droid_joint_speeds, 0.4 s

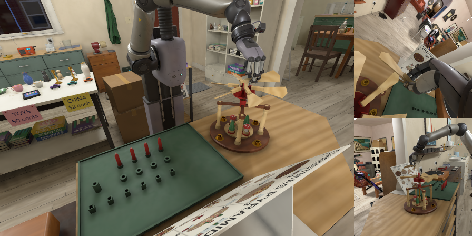R joints 152 -3 41 85 -55 -57 79, 534 53 295, 2 4 -100, 95 -31 1, 8, tips 13 26 104, 20 47 106, 5 47 106, -8 35 50. Torso joints 744. Base. Camera 869 -360 485, -76 35 -54, 46 89 -7

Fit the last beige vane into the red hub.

[0.06, -0.23, 0.32, 0.13, -0.01, 0.19, 0.07, 1.00, -0.004, 0.000, 0.002, 0.000, 0.000, 0.000, 0.000, 0.000, 0.000, 0.000, 0.000, -0.002, 0.001, 0.000, 0.000, 0.000]
